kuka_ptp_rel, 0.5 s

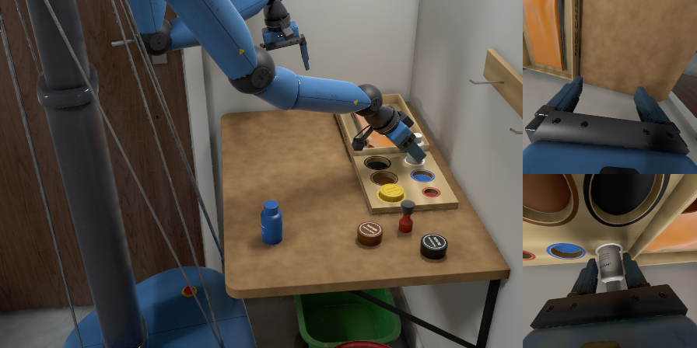R joints -14 24 47 -7 -31 11, 675 -84 52, 64 9 -76, -13 99 1, 46. L joints 5 -4 115 3 -101 77, 437 235 174, 17 -3 -98, -97 15 -18, 93. Torso joints 778. Base. Camera 32 -1314 862, 17 82 -54, 97 -22 -4

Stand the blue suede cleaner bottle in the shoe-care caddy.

R: PTP_REL {A1 -0.04, A2 -5.47, A3 19.93, A4 1.56, A5 -14.93, A6 -1.89}
L: PTP_REL {A1 0.00, A2 -0.05, A3 0.07, A4 0.00, A5 -0.01, A6 0.00}
